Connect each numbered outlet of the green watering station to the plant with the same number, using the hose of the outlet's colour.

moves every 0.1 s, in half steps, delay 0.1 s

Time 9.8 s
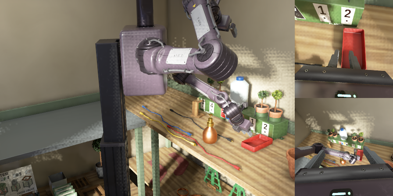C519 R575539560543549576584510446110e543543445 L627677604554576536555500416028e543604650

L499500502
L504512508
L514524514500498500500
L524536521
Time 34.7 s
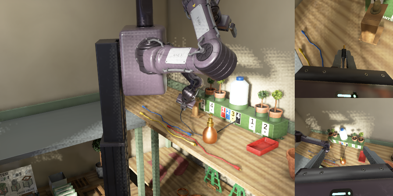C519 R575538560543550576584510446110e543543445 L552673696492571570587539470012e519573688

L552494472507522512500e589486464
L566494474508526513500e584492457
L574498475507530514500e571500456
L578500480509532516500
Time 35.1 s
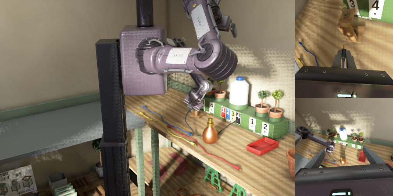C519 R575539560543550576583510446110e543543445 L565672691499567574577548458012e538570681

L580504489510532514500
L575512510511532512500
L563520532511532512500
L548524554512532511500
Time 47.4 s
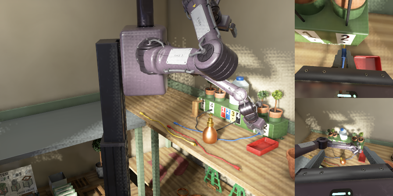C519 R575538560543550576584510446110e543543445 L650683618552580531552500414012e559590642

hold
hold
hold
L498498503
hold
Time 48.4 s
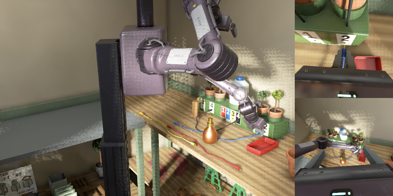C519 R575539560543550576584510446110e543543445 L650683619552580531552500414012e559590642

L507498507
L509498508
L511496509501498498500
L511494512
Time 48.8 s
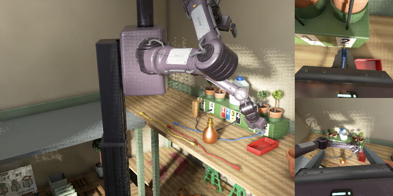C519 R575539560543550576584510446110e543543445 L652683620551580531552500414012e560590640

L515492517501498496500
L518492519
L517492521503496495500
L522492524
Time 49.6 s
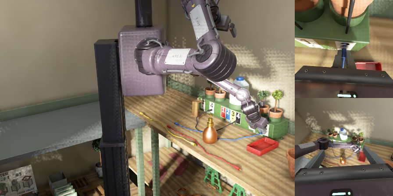C519 R574538559543549576584510446110e543543445 L654683621552580531552500415012e561590638

L524490533
L516490523504496493500
L505492511503498495500
L496492502501500498500
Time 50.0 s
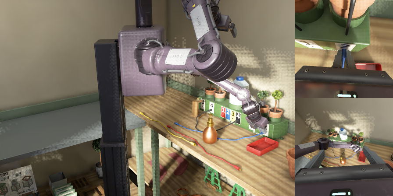C519 R575538559543549576584510446110e543543445 L654683621551580531552500415012e561590637

L491492496500502500500
L489492495
hold
hold
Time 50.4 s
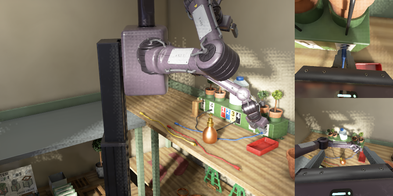C519 R576539560542550576584511446110e543543445 L654683621551580531552500414012e561590640

hold
hold
L490494493e493512496
Le487522498
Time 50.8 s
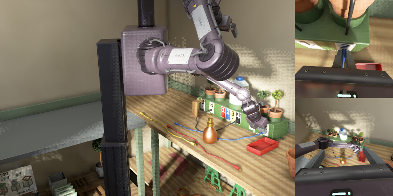C519 R575539560543550576584510446110e543543445 L654683621551580531551500414012e560591640

Le481528499
Le479528498
Le479528496
Le478528493
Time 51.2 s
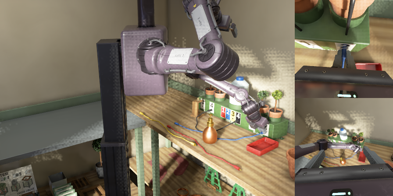C519 R575539560543550576584510446110e543543445 L654683621552580531552500414012e557595641

L488494492499500502516e482526491
L490494493e492514490
hold
L492496494
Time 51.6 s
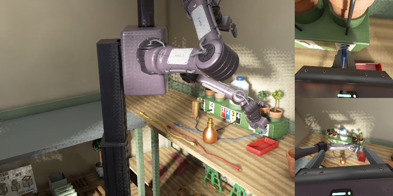C519 R575539560543550576584510446110e543543445 L654683621551580531552500414012e553600641

L496496502
L502500504
L501496503
L491478503
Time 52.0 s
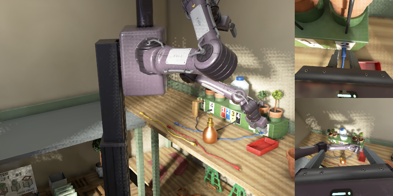C519 R575538560543549576584510446110e543543445 L654683621551580531551500414028e553600640

L476460508500494500500
L453450519500482500500
L434452530500470500500
L423462540500464500500
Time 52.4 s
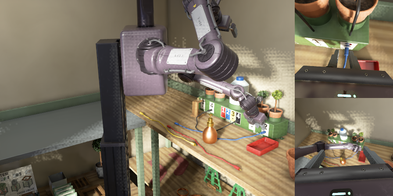C519 R575539560543550576584511446110e543543445 L649676623549580534556500417028e549601647

L417474545499462502500
L413484548499460502500
L411490546499460502500
L411494544499462502500
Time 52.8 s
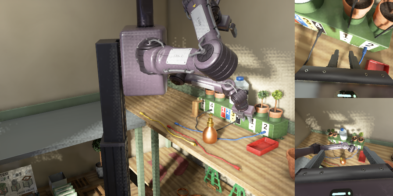C519 R575539560543549576584510446110e543543445 L632669632538581545577499436028e537607653

L409496545502462501500
L408498544502462501500
L409498543499462502500
L409498543499462502500
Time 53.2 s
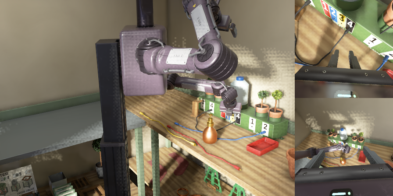C519 R575539560543550576584510446110e543543445 L612668641524581554592500460028e523613655

L409498542500462500500
L411498544500462500500e436508505
L412498542499462502500e438504507
L410496541499462502500e438504502
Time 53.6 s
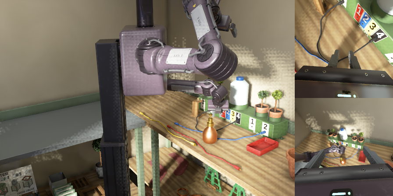C519 R575538560543550576584510446110e543543445 L593668651508582557599499488028e507617656

L410496541500462500500e439502498
L411498539500462500500
L411500539500462500500
L411504539500462500500
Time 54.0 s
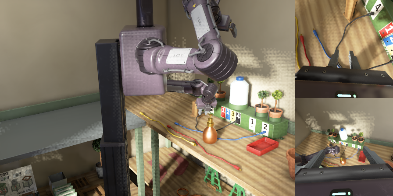C519 R575538560543550576584510446110e543543445 L571667661489583555598500520028e489617655

L412508538500462500500
L413516536499464502500
L416526535499464502500
L428540529500464500500
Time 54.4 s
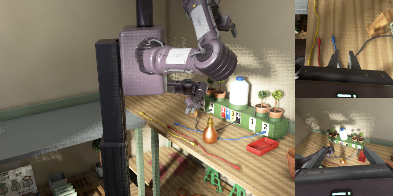C519 R575538560543550576584510446110e543543445 L555669668476583550590500544028e479616653

L444550523502468501500
L465550513502478501500
L487538506500490500500
L496520499
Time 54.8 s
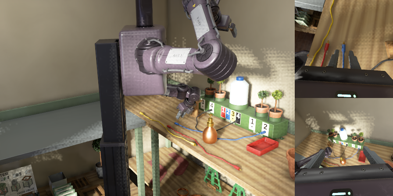C519 R575538560543550576584510446110e543543445 L542680674464583543577500564028e474615650

hold
L498498499
hold
L499500502
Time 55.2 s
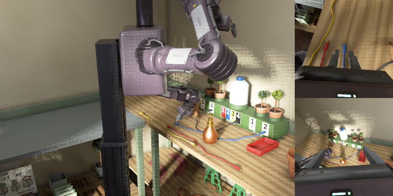C519 R575539560543550576584510446110e543543445 L542682673464583543577500564028e474615650

L494512508500498500500
L489524512
L484530516
L484530516
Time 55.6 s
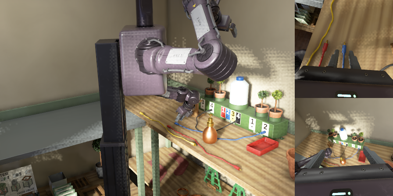C519 R575539560543550576584510446110e543543445 L541685675463583542576501565028e474615650

L487524513
L491516511
L495508504
L497502501
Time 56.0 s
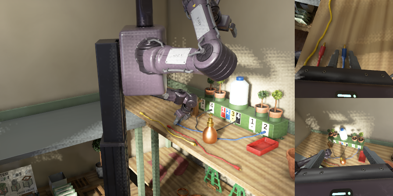C519 R575538560543550576584510446110e543543445 L539690678464583542576501565028e473615650

hold
hold
L498498499501500498472
hold
hold
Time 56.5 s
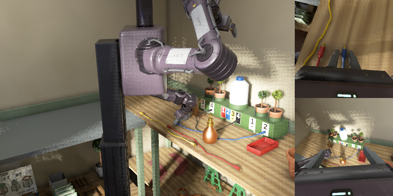C519 R575539560543550576584510446110e543543445 L538691678464583543576500565028e473615650

hold
hold
hold
L498494499
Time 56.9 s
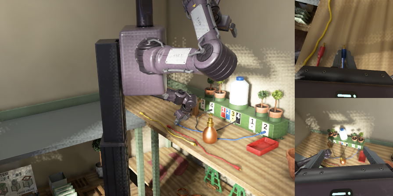C519 R575539560543550576584510446110e543543445 L538691678464583543576500565013e473615651

L500478500500504500500
L502460501500510500500
L509448501500522500500
L517446499500532500500
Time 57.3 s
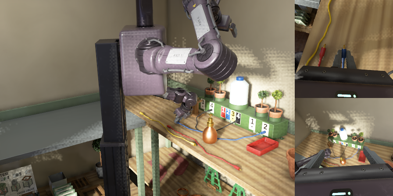C519 R575539560543550576584510446110e543543445 L539686678466583544579500562012e471614651

L527448496500536500500
L535452495500536500500
L545462494500536500500
L553474492500538500500
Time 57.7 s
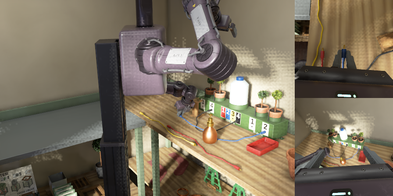C519 R575538560543550576584510446110e543543445 L545675678478583551592500540012e469610655

L558484488500538500500
L560490490500538500500
L562494491498538499500
L560496492498538499500
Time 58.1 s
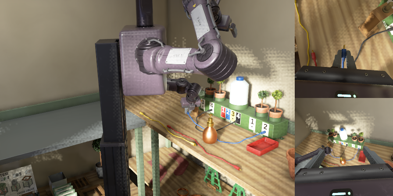C519 R575539560543550576584510446110e543543445 L557671676493583556599500512012e474609661

L561498495500538500500
L562500498500538500500
L562502498498536499500
L562504498498536499500
